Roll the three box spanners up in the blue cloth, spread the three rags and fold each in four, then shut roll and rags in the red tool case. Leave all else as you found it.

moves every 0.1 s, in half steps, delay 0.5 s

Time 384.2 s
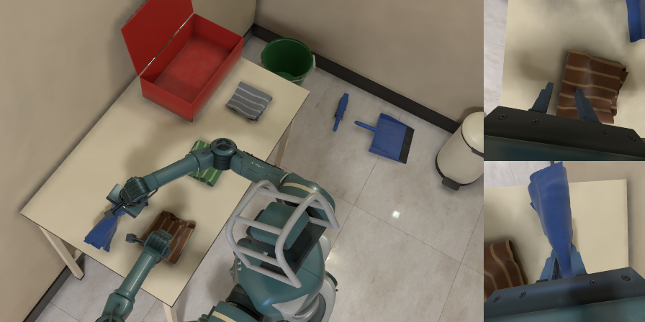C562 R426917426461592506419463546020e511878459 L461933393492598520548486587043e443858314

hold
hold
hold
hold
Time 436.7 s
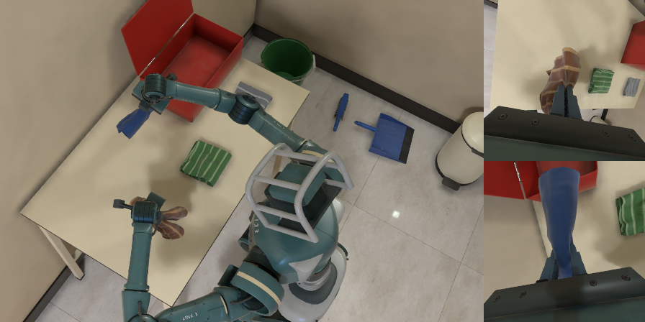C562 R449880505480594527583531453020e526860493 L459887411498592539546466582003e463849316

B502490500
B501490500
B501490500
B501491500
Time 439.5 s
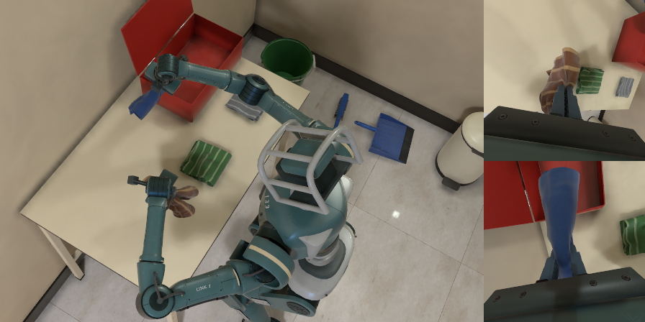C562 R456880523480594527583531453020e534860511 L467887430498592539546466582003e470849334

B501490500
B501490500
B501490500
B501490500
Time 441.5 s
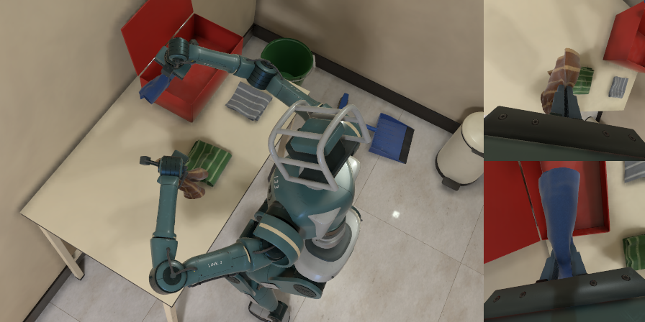C562 R463879539480594527583531453020e541860527 L474887445498592539546466582003e477849350

B500494500
B501493500
B501492500
B501492500
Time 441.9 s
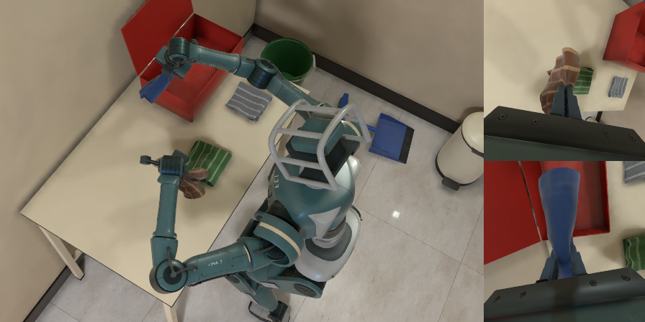C562 R464879540480594527583531453020e541860528 L474887446498592539546466582003e477849351

B501491500
B501490500
B501490500
B501490500
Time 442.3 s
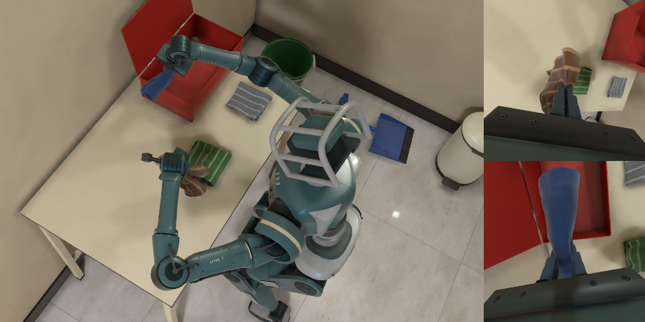C562 R465879542480594527583531453020e542860530 L475887448498592539546466582003e478849353

B501490500
B501490500
B501490500
B501490500
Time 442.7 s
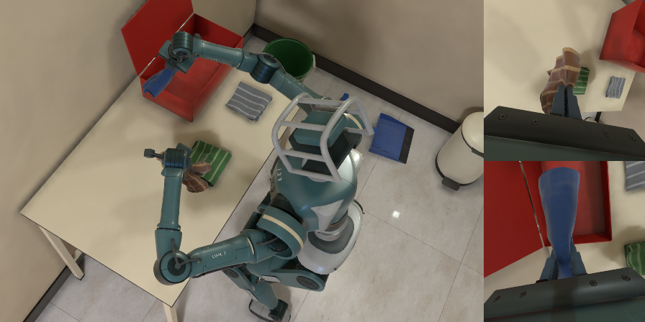C562 R466880546480594527583531453020e544860534 L477887452498592539546466582003e480849357

B501490500
B501491500
B501491500
B501492500
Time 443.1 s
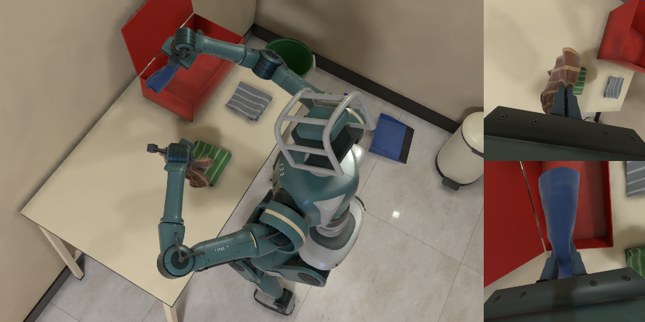C562 R468880550480594527583531453020e546860538 L478887456498592539546466582003e482849361

B501493500
B501494500
B501494500
B501495500
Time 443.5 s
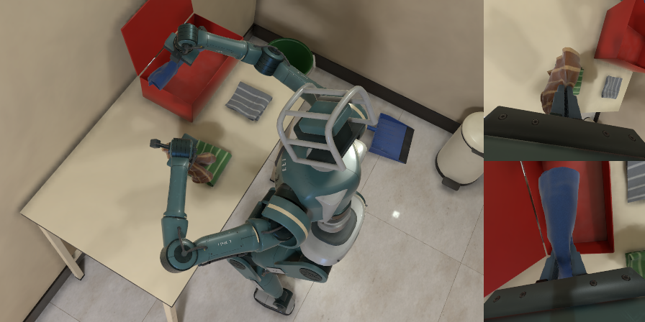C562 R470880554480594527583531453020e547860542 L480887460498592539546466582003e483849365

B500496500
hold
hold
B501500500
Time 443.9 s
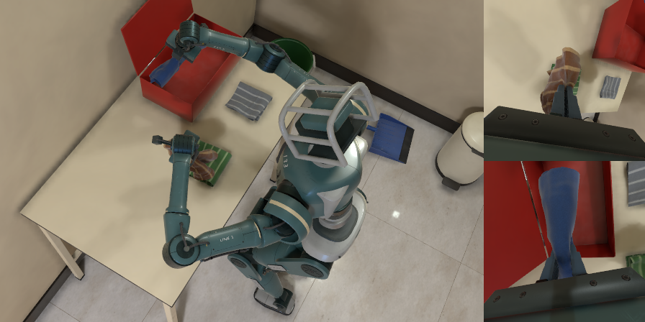C562 R471880557480594527583531453020e549860545 L481887463498592539546466582003e485849368

B501499500
B500497500
B500496500
B500496500
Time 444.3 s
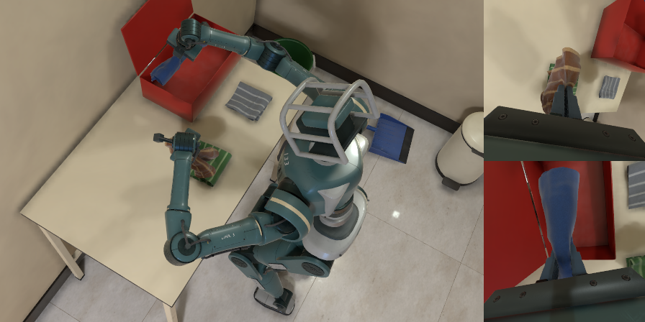C562 R472880559480594527583531453020e549860547 L482887465498592539546466582003e485849370

B501495500
B501494500
B501493500
B501492500
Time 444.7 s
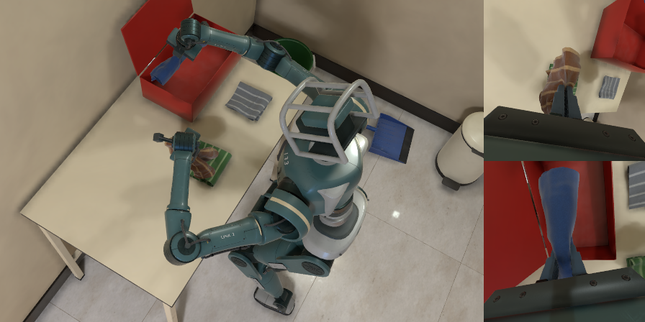C562 R472880559480594527583531453020e549860547 L482887465498592539546466582003e485849370

B501491500
B501491500
B501491500
B501490500
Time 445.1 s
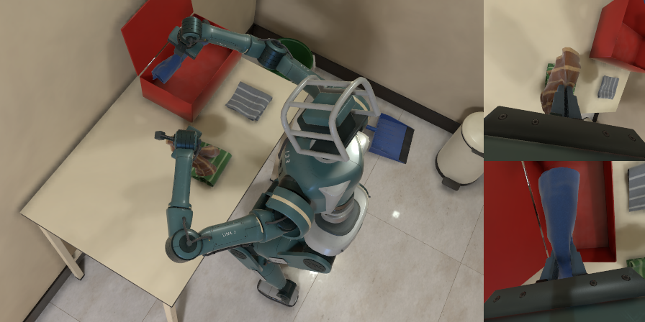C562 R472880561480594527583531454020e550860550 L483887468498592539546466582003e486849372

B501490500
B501490500
B501490500
B501489500
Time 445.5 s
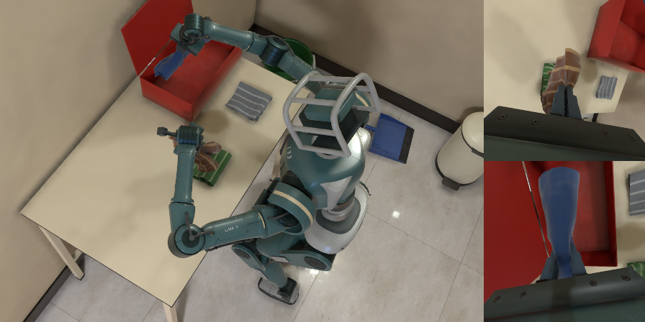C562 R474880565480594527583531453020e552860553 L484887471498592539546466582003e488849376

B501490500
B501490500
B502491500
B501492500
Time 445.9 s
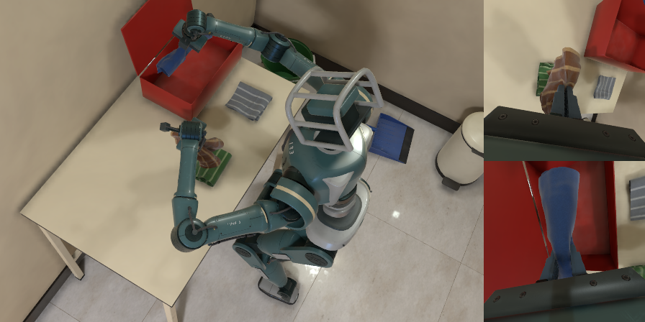C562 R476880569480594527583531453020e553860557 L486887475498592539546466582003e490849380

B501492500
B501493500
B501494500
B500494500
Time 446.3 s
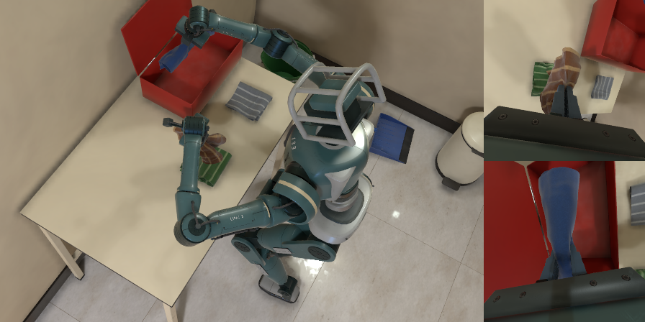C562 R478880573480594527583531453020e555860561 L488887479498592539546466582003e491849384

B500495500
B501497500
B501498500
hold
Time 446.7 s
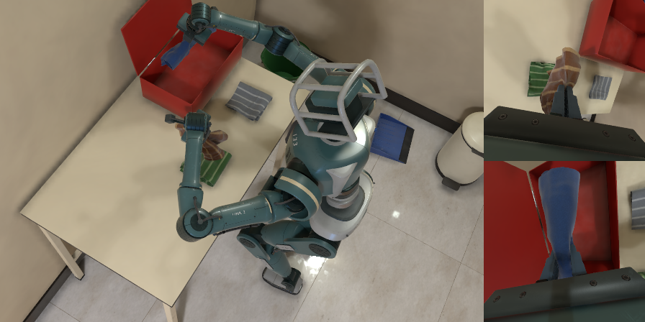C562 R479879576480594527583531453020e557860565 L489887483498592539546466582003e493849388

B500498500
B500495500
B501493500
B501495500
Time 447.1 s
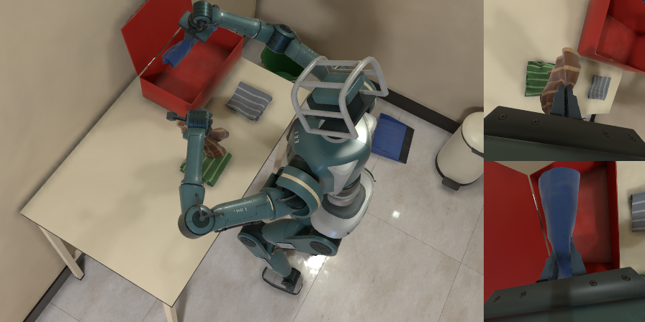C562 R480879578480594527583531453020e557860567 L490887485498592539546466582003e493849389

hold
hold
hold
hold
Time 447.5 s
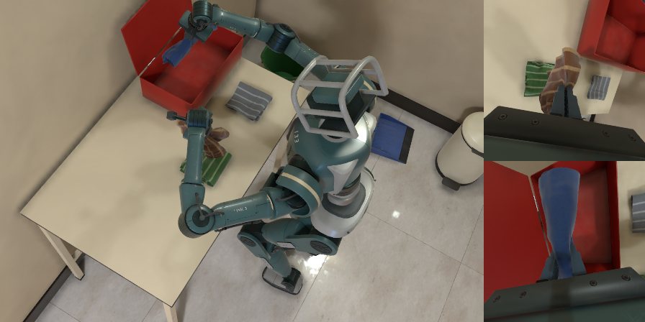C562 R480879579480594527583531454020e558860568 L491887485498592539546466582003e494849391

hold
hold
hold
hold
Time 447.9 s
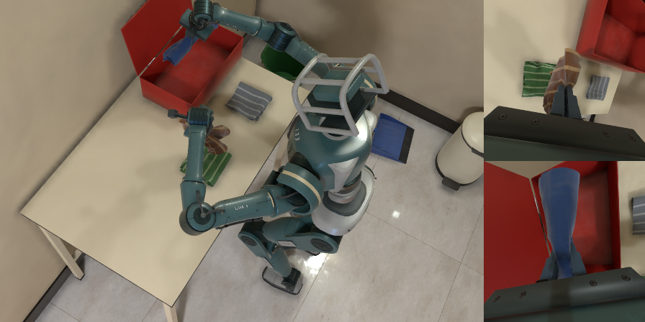C562 R480880581480594527583531454020e558860569 L491887487498592539546466582003e494849392

hold
hold
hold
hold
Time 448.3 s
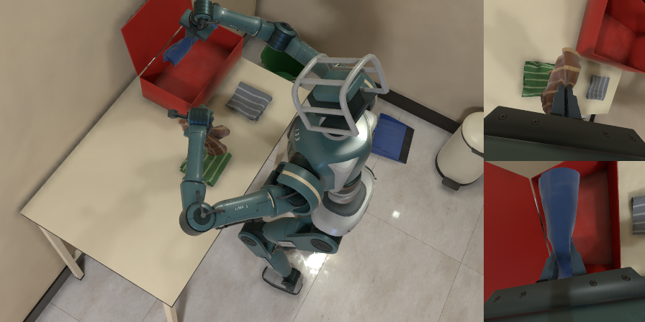C562 R480880581480594527583531454020e558860569 L491887487498592539546466582003e494849392

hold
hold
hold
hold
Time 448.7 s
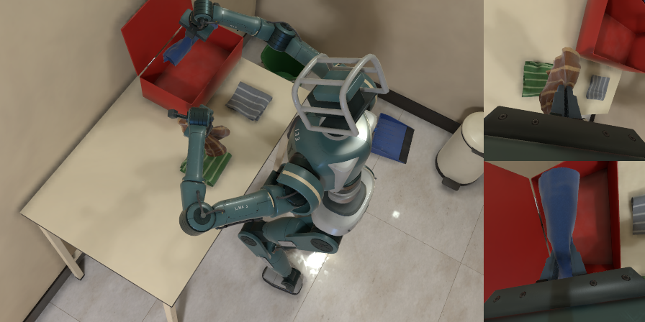C562 R481880581480594527583531453020e558860569 L491887487498592539546466582003e494849392

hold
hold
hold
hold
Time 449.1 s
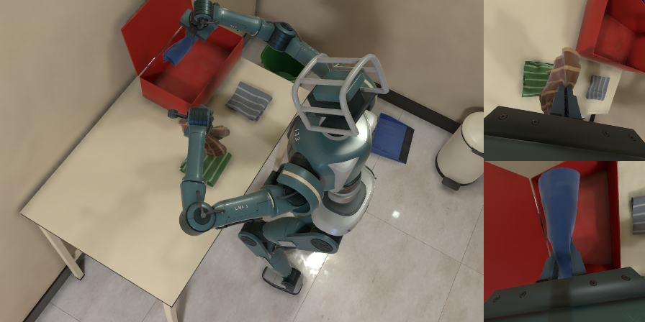C562 R481880581480594527583531453020e558860569 L491887487498592539546466582003e494849392

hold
R500526500500498500500
R502552501501496503500
R502564504501496503500
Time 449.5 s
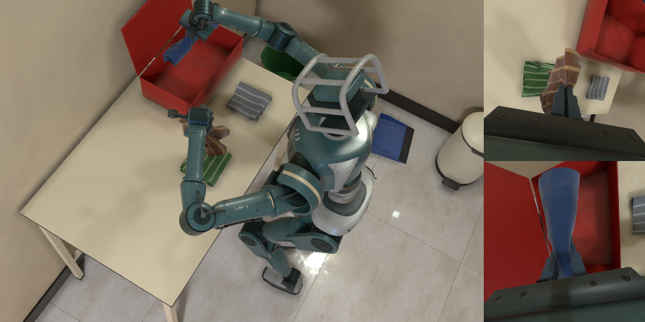C562 R481880581480594527583531453020e558860569 L491887487498592539546466582003e494849392

R502562501499496502500
R501558498500496500500
R500554500502496501500
R502550501501496503500
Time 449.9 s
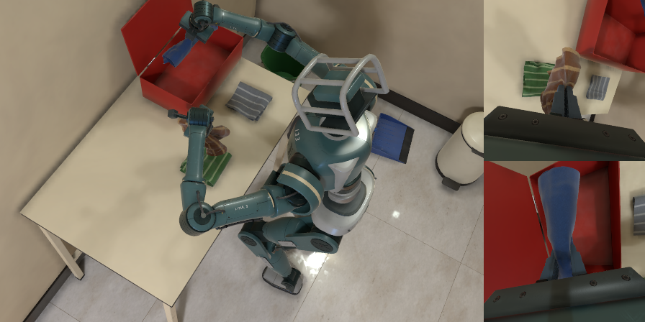C562 R480884581480594527583531454020e559862569 L491887487498592539546466582003e494849392

R502546501
R500542500501498503500
R500540500
R500540500502498501500
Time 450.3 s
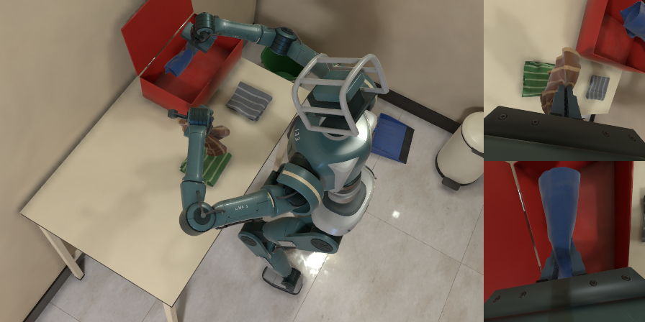C562 R481898581478594527584532457020e562871574 L491887487498592539546466582003e494849392

R500538500502498501500
R500536500501498503500
R498534503501498503500
R494530506502498504500
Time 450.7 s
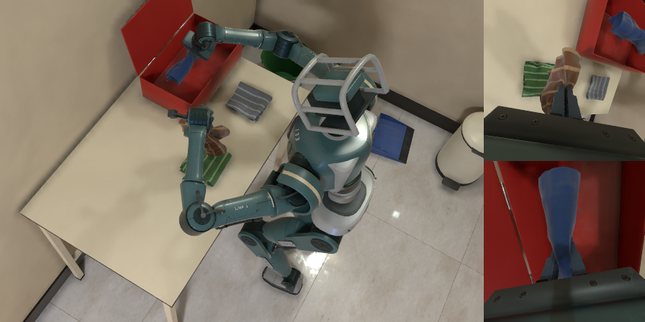C562 R481908581476593527585534459020e564878576 L491887487498592539546466582003e494849392

R490524505
R487518506
R483514508502500504500
R482514510
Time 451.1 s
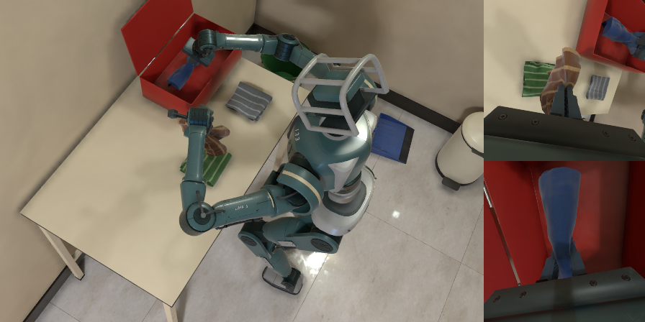C562 R481917582474593527585535461020e566883576 L491887487498592539546466582003e494849392

R485514509501500503500
R483512508502500504500
R482512510
R482512510502500504500
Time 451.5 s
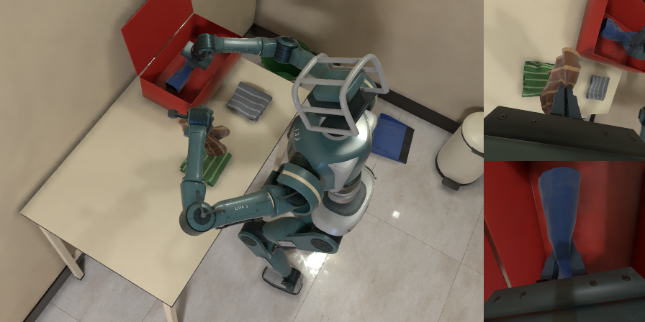C562 R478923583472592528585537462020e566886576 L491887487498592539546466582003e494849392

R479510510
R482512510501500503500
R482510510502500504500
hold
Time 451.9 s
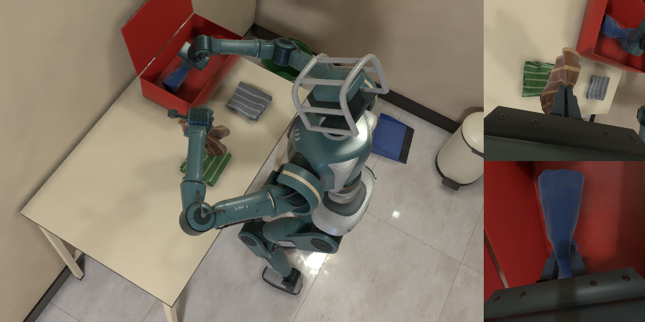C562 R474926585470591529584540462020e565886574 L491887487498592539546466582003e494849392

hold
hold
hold
R499498502
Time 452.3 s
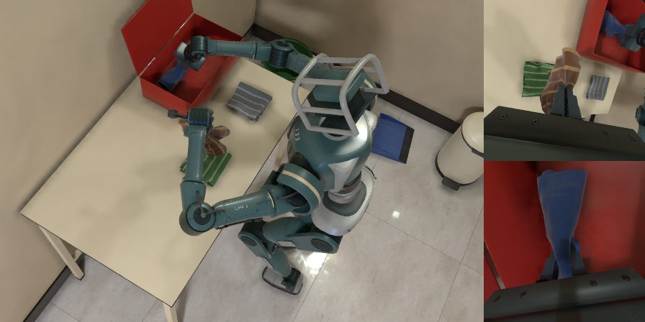C562 R470929588468590530583542462020e562886571 L491887487498592539546466582003e494849392

R495500504
R492502505
R491502503
R491502503
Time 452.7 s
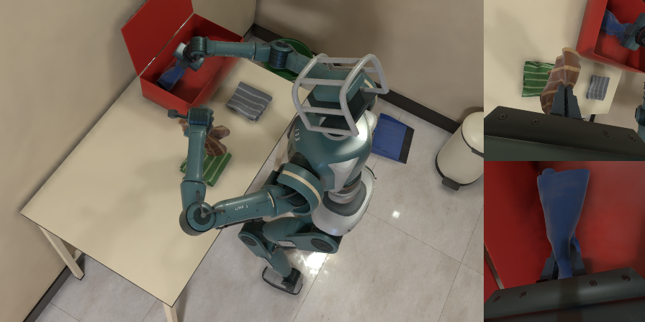C562 R469930588467590530582543463020e561887570 L491887487498592539546466582003e494849392

R493502503
R493502503
R494502501
R497502501
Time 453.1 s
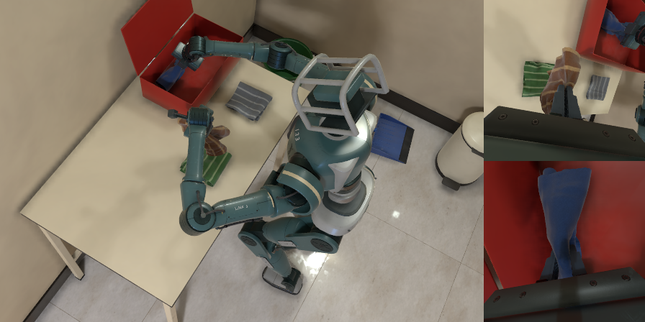C562 R468931589468590530582542462020e560886569 L491887487498592539546466582003e494849392

R499504502
R500504500
R500504500
R500504500
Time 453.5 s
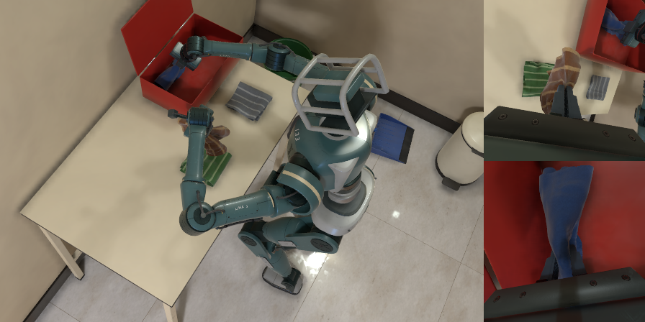C562 R466931590468590530582542463020e559886567 L491887487498592539546466582003e494849392

R500506500
R503506499
R500498500
hold
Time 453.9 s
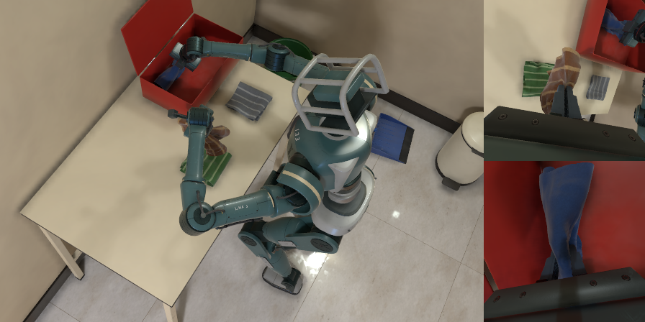C562 R466932590467590530582543463020e558886566 L491887487498592539546466582003e494849392

R500498500
hold
hold
hold
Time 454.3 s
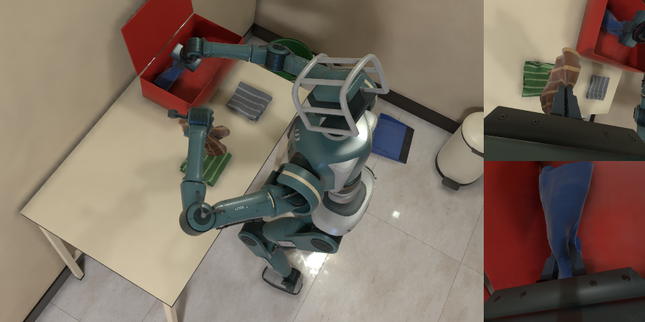C562 R466933590467589530582543463020e558886566 L491887487498592539546466582003e494849392

hold
R500500500
R500502500
hold
R500504500
hold
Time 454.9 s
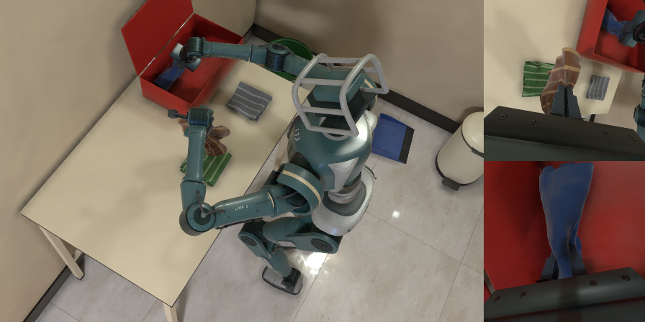C562 R466933590467590530582543463020e558886566 L491887487498592539546466582003e494849392

R500506500
R500498500
R500498500
hold
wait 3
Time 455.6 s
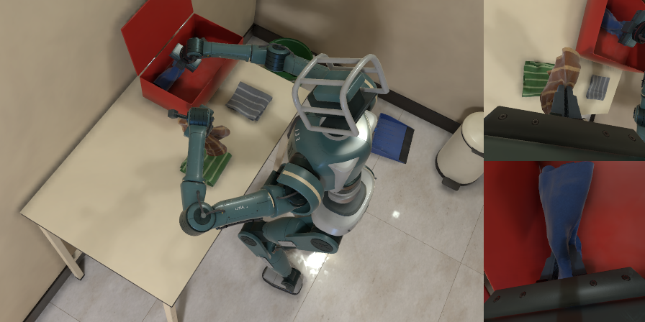C562 R466933590467589530582543463020e558886566 L491887487498592539546466582003e494849392

R500500500498500499510
R499500502498500499506
hold
R497500501500500500504
R497498501
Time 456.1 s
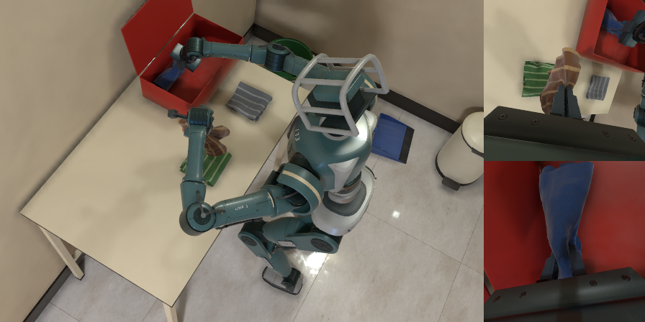C562 R466933590467590530582543463020e558886566 L491887487498592539546466582003e494849392

R497498501500500500507
R497500501
R497500501500500500504
R500498500
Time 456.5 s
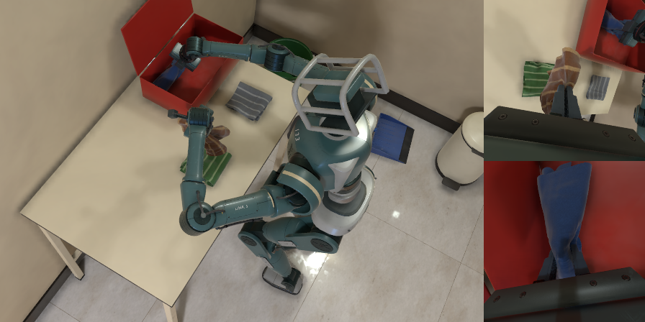C562 R466933590468590530583542462026e558886566 L491887487498592539546466582003e494849392

R503494499500500500504
R507492497
R509488497
R510482495
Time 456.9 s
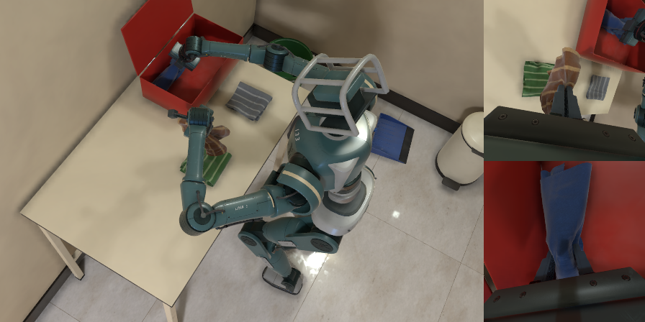C562 R465933590468590530583542462038e557885565 L491887487498592539546466582003e494849392

R510476495
R512470493
R514466493500500500503
R517458492500500500503
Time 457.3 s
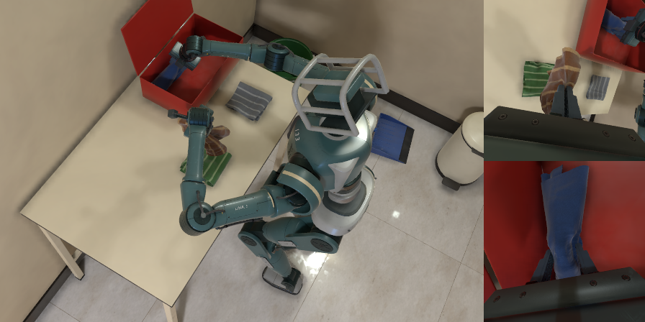C562 R466931590468590530583542462042e558885566 L491887487498592539546466582003e494849392

R521450490
R524444489
R522446488
R513466492
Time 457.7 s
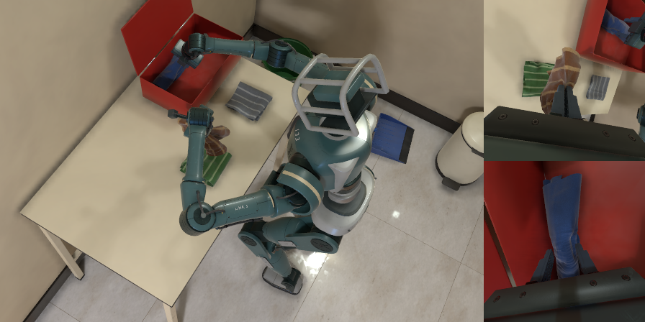C562 R469925589468590530583542462042e560884569 L491887487498592539546466582003e494849392

hold
hold
hold
hold
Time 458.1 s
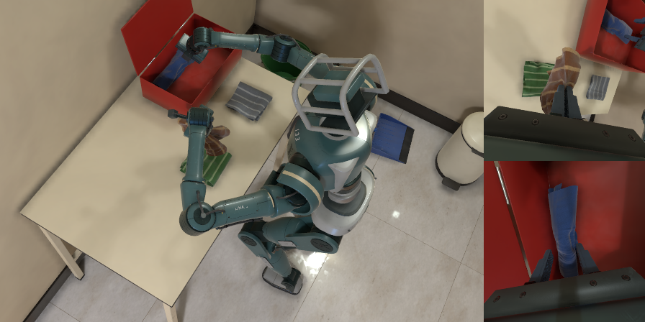C562 R473914586468590530582542462045e563881574 L491887487498592539546466582003e494849392

R514482497501490496500 L496484524508500498500
R525462495500478493500 L492470545514498497500
R530454494500476493500 L491464554517498497500
R529458493500476493500 L491464554519498496500
R530462491500474493500 L491468554519498496500
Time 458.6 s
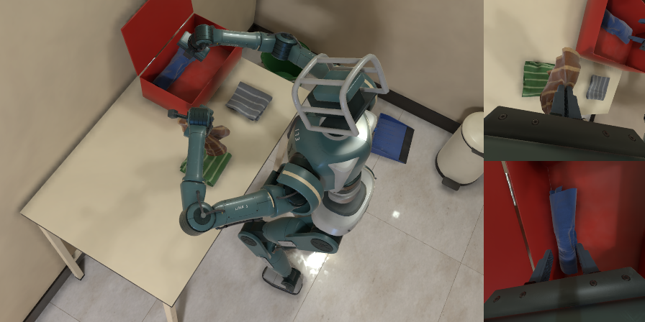C562 R474911585468590530583542462045e564880575 L491887487498592539546466582003e494849392

R534468491500474493500 L493470555517498497500
R540476490501474491500 L494476556515498495500
R541482489499474490500 L493484558515498495500
R545490486499472490500 L492492559514496497500
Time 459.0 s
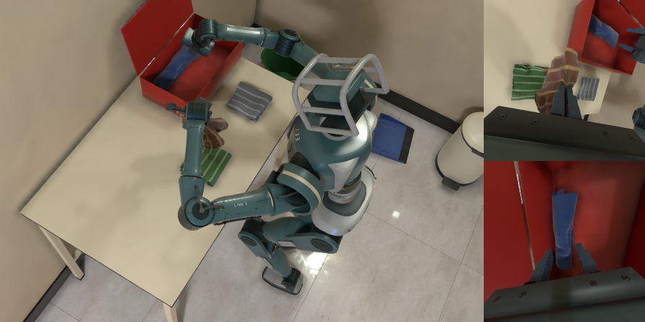C562 R479905584468591525588539473045e567877578 L490882495499588547545458579003e493848396

R550498485499470490500 L494496561514496497500
R552502486499470490500 L496498562514498497500
R552500486499472490503 L494500561512498496500
R551500483498472492500e535498520 L494500561512498496500e496500543
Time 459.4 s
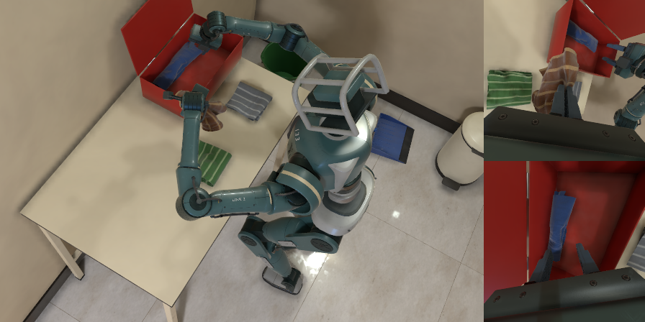C562 R486897582469593519594534492045e571875582 L488876507502582557542447574003e491848403

R553502485499472490500e536490521 L494498561511498498500
R552502486501470491500e541482522 L497498560513498499500
R552500486501470491500e537478520 L496500562514496497500
R552502486499472490500e537488517 L494500561512496496500
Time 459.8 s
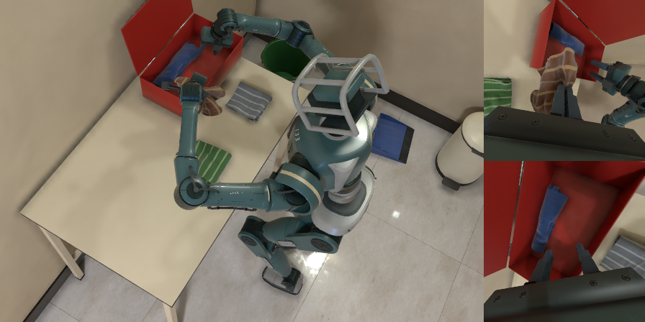C562 R497896579472595512595527513045e578876587 L486875521502576565539439569003e489849412

R552504486498472489500e532494514 L494498561512498496500
R549506487499470490500e530490512 L494498561512498496500
R548512486499470490500e533490512 L495500559512498496500
R546518487499472490500e529494510 L497500560514498497500
